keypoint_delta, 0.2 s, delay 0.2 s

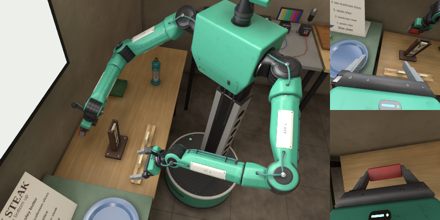R -378 1149 821, -38 92 7, 16 0 99, 89. L -74 1006 537, -75 64 15, 19 0 98, 110. Base. Camera 1281, 3 77 64, 100 -5 0

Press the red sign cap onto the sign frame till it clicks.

R552413486503501516501500488 L500500500 B500500500
